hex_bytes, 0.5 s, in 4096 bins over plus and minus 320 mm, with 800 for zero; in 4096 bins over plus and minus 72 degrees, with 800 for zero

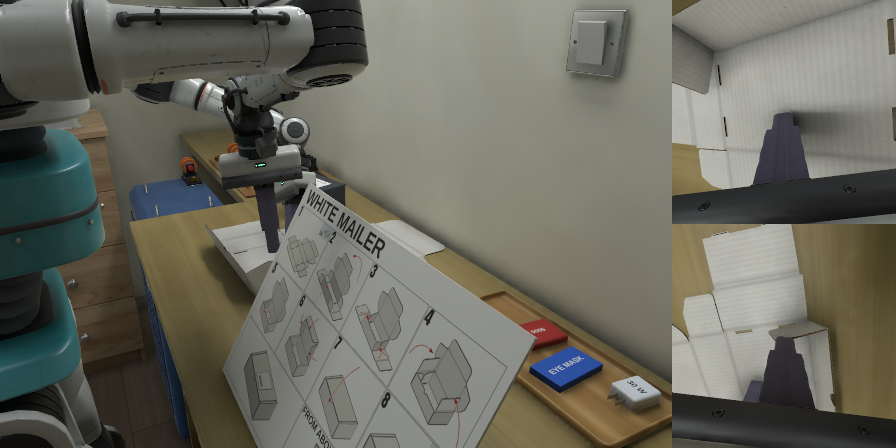R -119 386 856, 7 100 3, -98 7 -16, 0. L -100 476 987, -2 86 -50, -45 44 77, 0. Base. Camera 494, -1 38 93, 100 3 0

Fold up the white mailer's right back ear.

8B55C08217B8832BEAFFF800800800800800800FFF800800800
